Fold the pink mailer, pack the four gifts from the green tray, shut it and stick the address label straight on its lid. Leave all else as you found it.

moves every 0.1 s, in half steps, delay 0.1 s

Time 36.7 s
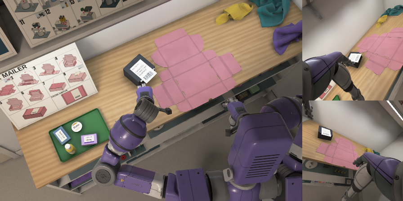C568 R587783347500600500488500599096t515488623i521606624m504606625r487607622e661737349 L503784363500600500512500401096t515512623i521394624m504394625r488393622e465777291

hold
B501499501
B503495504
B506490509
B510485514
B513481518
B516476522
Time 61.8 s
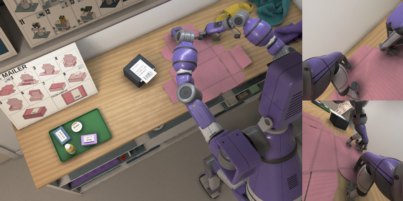C568 R584838478491600501401491511030t516516607i516578607m506544574r489540566e666800429 L543837473501600499526499404030t516484607i516422607m506456574r490460567e548792376

R486504503 L502528495
R478504504 L505528496
R477504503t501500500 L507528495
R481504501
R483506500 L507528495
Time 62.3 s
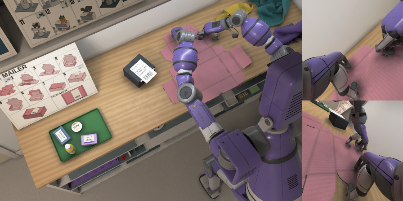C568 R582837478492600501401492511033t516513608i516578607m506544574r489540566e663799429 L543837473500600500527499404030t516484607i516422607m506456574r490460567e548793376

R485506500499498503500t500504499
R487500499t499505498
R487492499t499506498
R484486498t499507498e497488503
R483480496t499508497
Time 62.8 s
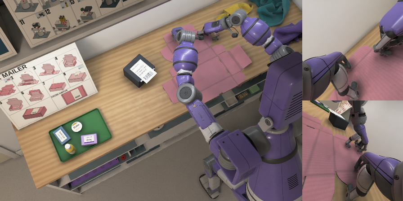C568 R581837478492600501401492511034t517512609i516578607m506544574r489540566e662798429 L544837473501600500527499404029t516484607i516422607m506456574r490460567e548793375

R483482494 Li500500502
R485490495t499509495
R501502497t500509495 L500528496
R518514501t500509494 L497528497i499500503
R514524503
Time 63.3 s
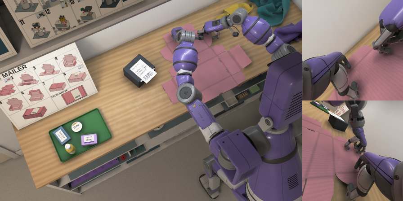C568 R582835478491600501401491511028t515518607i516578607m506544574r489540566e665798429 L543837473501600499527499404029t516484607i516422607m506456574r490460567e548793376

R503524503t500501498
R496516501t500495502
R491504504t500493503
R484502504t501493503 L500528496
R482506503t501494502 L502528495i499499503
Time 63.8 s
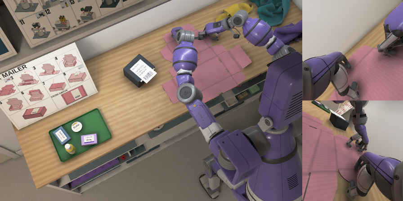C568 R582837478491600501401491510027t516518606i516578607m506544574r489540566e664799429 L543837473501600499526499404030t516484607i516423607m506456574r490460567e549792376

R484508504 L504528494i499498503
R488508503 L505528496
R492504501 L505528496
R494498502
R494490500t500501500
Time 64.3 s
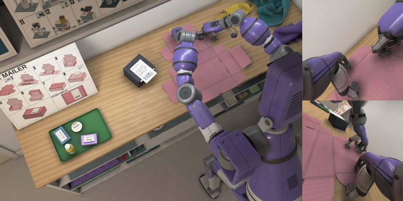C568 R580837478491600501401491510032t516514607i516578607m506544574r489540566e661798429 L543837473501600500527500404030t516484607i516422607m506456574r490460567e548793375

R495484498
R496482495t500502499
R495480493
R490482491 L503528497
R486486493 Li499498503
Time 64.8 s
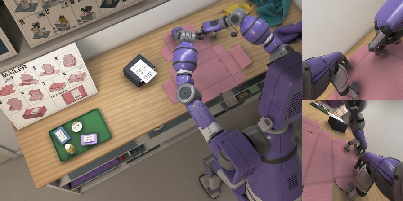C568 R578832476491600501401491510030t516516607i516578607m506544574r489540566e662796429 L543837473501600500527500404030t516484607i516422607m506456574r490460567e548793375

R481490490 L500528496
R480492488
R481496490 L499528496
R479498496 L497528497i499497503
R468504513501500508500 Lt501500500
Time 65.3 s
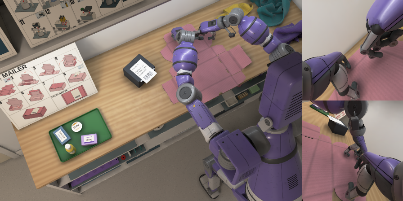C568 R574829473491600501401491510030t516516607i516578607m506544574r489540566e659795429 L543837473501600500527499404030t516484607i516423607m506456574r490460567e548793376

R460510529502500516500
R462516519501500513500 Lt500500501
R468518500500500506500 Lt499500500
R475522491 Li499496503
R480524493
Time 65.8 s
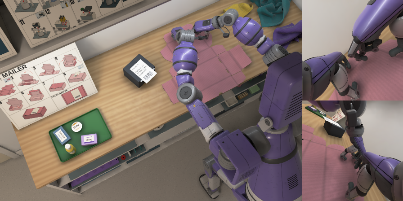C568 R565831475483598501402483510030t516516607i516578607m506544574r489540566e652797427 L543837473501600499526499404030t516484607i516423607m506456574r490460567e549793376

R486524497
R491522499
R496514500 Li499495503
hold
R499504503
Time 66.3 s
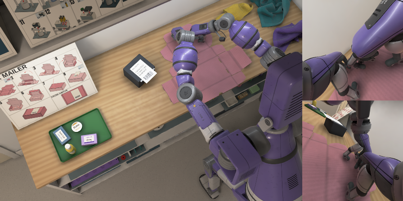C568 R562836473483598502402483510030t516516607i516578607m506544574r489540566e650799426 L543837473501600500527499404030t516484607i516423607m506456574r490460567e549793376

hold
Lt499499500
hold
R502494506e506490504 Li499494503
R511478511 Lt499500500
